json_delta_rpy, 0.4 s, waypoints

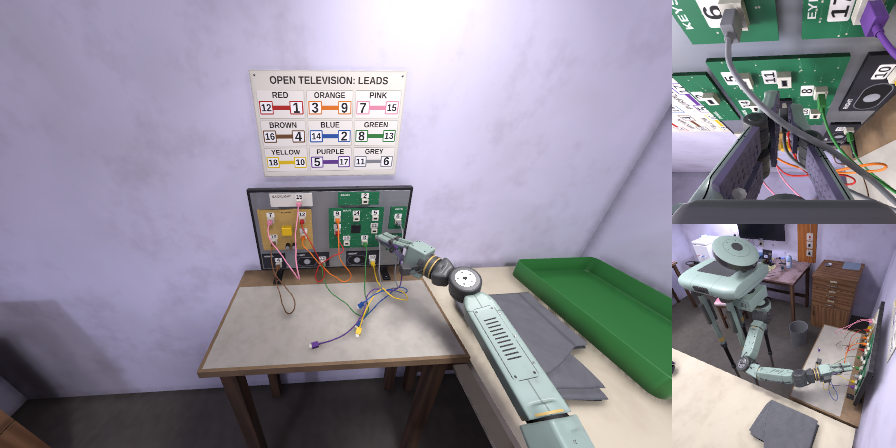R 841 -191 197, 81 59 4, 1 6 -100, 8. Base. Head -3 27. Camera 247 -5 560, 89 -5 -45, -5 -100 0

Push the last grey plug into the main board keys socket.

{"arm": {"position": {"x": 17.2, "y": 3.8, "z": -2.0}, "rotation": {"roll": 7.5, "pitch": 1.8, "yaw": -1.6}, "grip": 0.00}}
